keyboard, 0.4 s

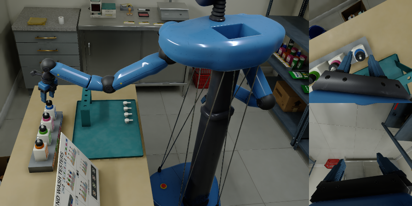R 454 1142 1676, -22 85 47, -90 0 -43, 94. L -528 975 1362, -19 97 12, 47 -2 88, 48. Base. Camera 1160, 4 58 81, 100 -7 0

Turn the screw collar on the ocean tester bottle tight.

L> d2 f13 w2 k6 q4 l10
